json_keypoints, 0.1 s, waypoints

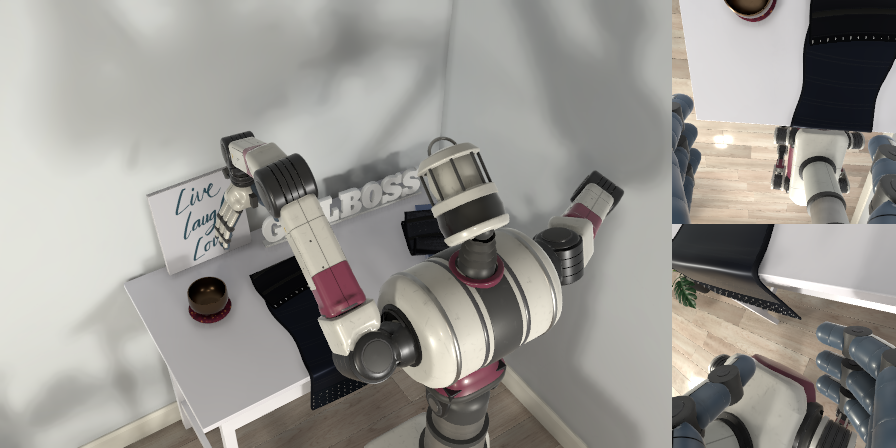R 315 -185 789, 41 62 -67, 46 -78 -43, 46, tips 0 -31 145, 23 32 147, 0 32 146, -23 33 147. L 597 221 1153, 0 0 -100, 0 -100 0, 126, tips 0 76 145, 23 -74 147, 0 -74 147, -23 -74 147. Camera -673 724 2370, 64 -38 -67, -52 -85 -2
{"right": {"points": [265.3, -258.7, 869.8, 300.1, -159.3, 803.5, 330.0, -210.3, 775.2], "thumb": [0.0, -30.9, 144.6], "index": [23.0, 32.5, 146.5], "middle": [0.0, 32.3, 146.4], "ring": [-23.0, 32.6, 146.6]}, "left": {"points": [597.9, 221.1, 1272.9, 597.4, 147.9, 1152.9, 597.5, 294.0, 1152.8], "thumb": [0.0, 75.7, 144.9], "index": [23.0, -74.1, 146.5], "middle": [0.0, -74.1, 146.5], "ring": [-23.0, -74.1, 146.5]}}

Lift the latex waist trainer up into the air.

{"right": {"points": [257.2, -252.9, 843.1, 292.8, -154.2, 777.2, 328.0, -200.1, 756.2], "thumb": [0.0, -25.9, 144.6], "index": [23.0, 29.5, 146.5], "middle": [0.0, 30.3, 146.4], "ring": [-23.0, 30.6, 146.6]}, "left": {"points": [596.8, 221.0, 1272.2, 596.9, 147.9, 1152.2, 596.8, 294.0, 1152.2]}}
